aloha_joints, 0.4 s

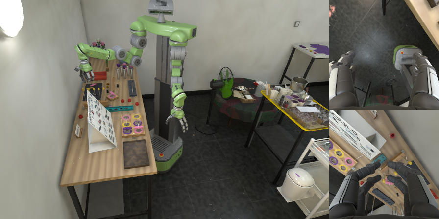R joints 12 20 94 1 64 -152 134, 561 -301 323, 0 0 -100, 12 -99 0, 14, tips 18 -15 146, 18 15 147, -18 15 146, -18 -15 146. L joints 36 -25 83 52 54 -140 108, 397 429 143, 0 0 -100, 0 -100 0, 126, tips 18 74 147, 18 -74 147, -18 -74 147, -18 74 147. Torso joints 805. Base. Camera 1407 1015 1122, -67 -46 -58, -59 81 4
[0.633, -0.441, 1.441, 0.910, 0.946, -2.449, 1.884, 1.00, 0.018, 0.074, 0.147, 0.018, -0.074, 0.147, -0.018, -0.074, 0.147, -0.018, 0.074, 0.147, 0.217, 0.343, 1.636, 0.019, 1.114, -2.652, 2.343, 0.11, 0.018, -0.015, 0.146, 0.018, 0.015, 0.147, -0.018, 0.015, 0.146, -0.018, -0.015, 0.146, 0.805, 0.000, 0.000, 0.000]

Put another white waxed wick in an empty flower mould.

[0.632, -0.441, 1.441, 0.910, 0.945, -2.449, 1.884, 1.00, 0.018, 0.074, 0.147, 0.018, -0.074, 0.147, -0.018, -0.074, 0.147, -0.018, 0.074, 0.147, 0.325, 0.246, 1.684, 0.034, 1.035, -2.565, 2.438, 0.11, 0.018, -0.015, 0.147, 0.018, 0.016, 0.147, -0.018, 0.014, 0.147, -0.018, -0.014, 0.146, 0.805, 0.000, 0.000, 0.000]
